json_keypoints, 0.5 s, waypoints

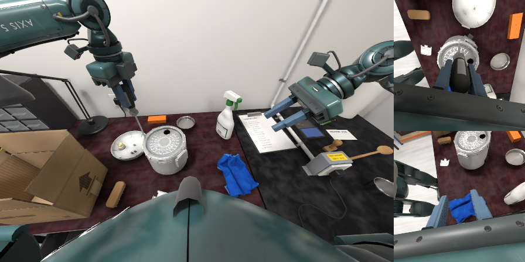R 368 -227 329, -1 71 -71, 100 1 0, 42. L 466 194 342, 0 1 -100, 95 -31 -1, 28. Base. Head -2 47. Camera 109 -3 577, 68 -3 -74, -4 -100 0
{"right": {"points": [369.2, -312.0, 413.7, 337.4, -227.5, 328.9, 399.3, -226.8, 329.0]}, "left": {"points": [466.5, 193.1, 461.6, 488.6, 186.9, 341.5, 443.4, 201.7, 341.8]}, "base": [0.0, 0.0, 0.000], "head": [-0.044, 0.827]}

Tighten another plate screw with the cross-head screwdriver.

{"right": {"points": [369.0, -312.2, 413.5, 337.2, -227.6, 328.6, 399.1, -226.9, 328.7]}, "left": {"points": [422.2, 174.2, 468.1, 432.8, 175.7, 348.1, 411.9, 174.9, 348.1]}, "base": [-0.1, 0.0, 0.000]}
